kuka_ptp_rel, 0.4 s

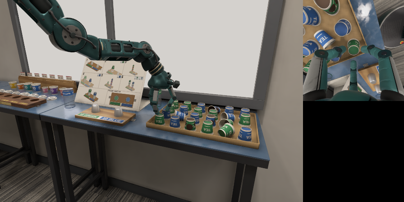R joints 16 31 54 -23 -51 -143, 574 -180 75, 0 0 -100, -72 70 0, 45, tips 0 -31 153, 27 16 152, -27 15 152. Torso joints 786. Base. Camera -52 -607 356, 76 57 -31, 60 -80 -1

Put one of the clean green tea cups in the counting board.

PTP_REL {A1 -0.11, A2 1.72, A3 -8.20, A4 -2.51, A5 5.88, A6 3.74}
GRIP(37.8)
SET_thumb({thumb_x 0.0, thumb_y 3.1, thumb_z -0.6})
SET_index({index_x -3.4, index_y -1.5, index_z -0.6})
SET_middle({middle_x 2.9, middle_y -1.5, middle_z -0.6})
